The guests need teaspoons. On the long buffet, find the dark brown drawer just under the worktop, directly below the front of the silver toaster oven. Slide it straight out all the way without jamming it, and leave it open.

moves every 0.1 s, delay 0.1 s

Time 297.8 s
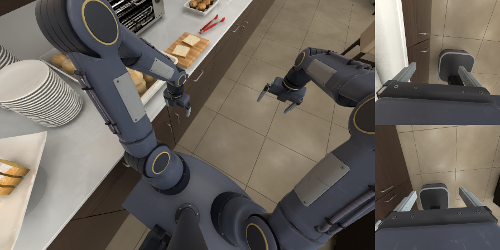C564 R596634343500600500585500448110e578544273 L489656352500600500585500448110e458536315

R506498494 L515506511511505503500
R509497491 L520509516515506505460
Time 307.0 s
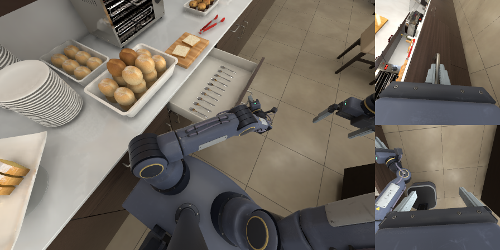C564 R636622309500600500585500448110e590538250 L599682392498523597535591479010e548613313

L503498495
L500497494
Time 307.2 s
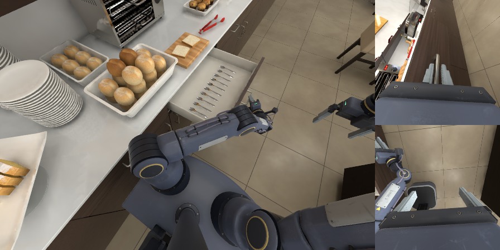C564 R636622309500600500585500448110e590538250 L600682391499523597535591478025e548613313

L498496490
R498499500 L499495483
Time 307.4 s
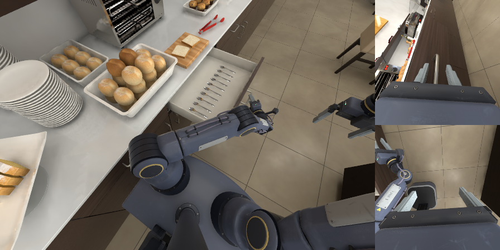C564 R636622309500600500585500448110e590538250 L600681390499523597535591478044e548612311

L500493472
L499490464
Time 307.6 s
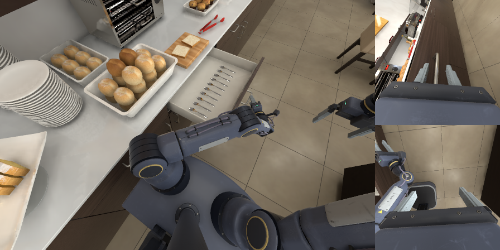C564 R636622309500600500585500448110e590538250 L600681386499523597535591478044e549611310

L499489462
L499491464
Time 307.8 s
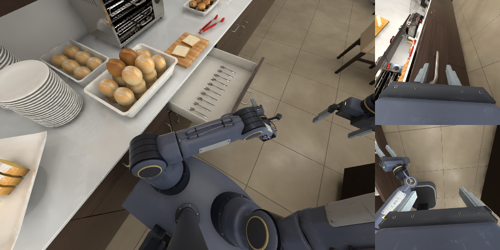C564 R636622309500600500585500448110e590538250 L600678376500523597535591478044e551605304

L499493472
L499494479
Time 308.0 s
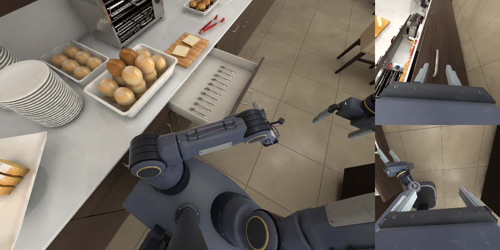C564 R636622309500600500585500448110e590538250 L600677370500523597535591478044e551603301

L499496489
hold
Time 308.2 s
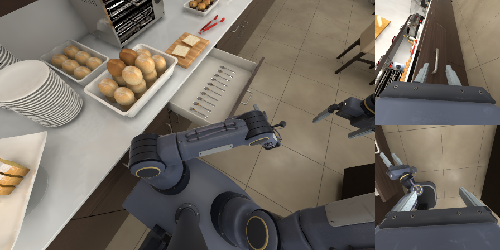C564 R636622309500600500585500448110e590538250 L600676368499523597535591478044e551602300

hold
hold
R498498500
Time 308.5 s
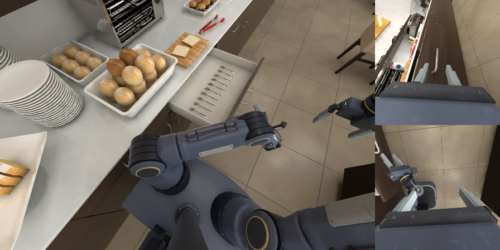C564 R636622309500600500585500448110e590538250 L600676367499523597535591478044e552602299

hold
hold
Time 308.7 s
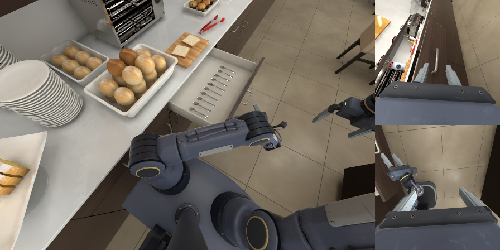C564 R636622309500600500585500448110e590538250 L600676367499523597535591478044e552602299

R499499500
hold
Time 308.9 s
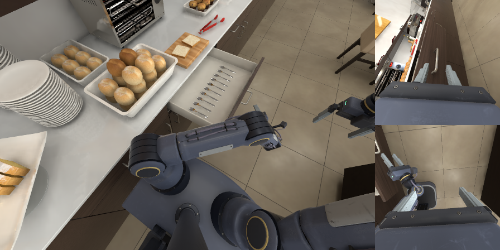C564 R636622309500600500585500448110e590538250 L600676367499523597535591478044e552602299

hold
hold
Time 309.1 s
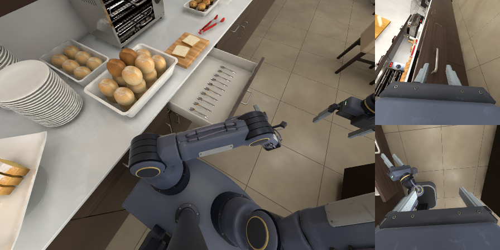C564 R636622310500600500585500448110e590538250 L600676367499523597535591478044e552602299

hold
hold
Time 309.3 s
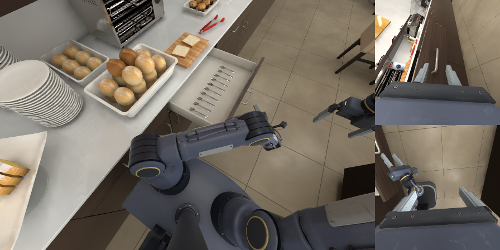C564 R636622310500600500585500448110e590538250 L600676367499523597535591478044e552602299

hold
hold
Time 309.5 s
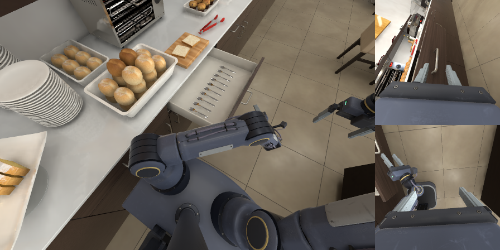C564 R636622310500600500585500448110e590538250 L600676367499523597535591478044e552602299

done
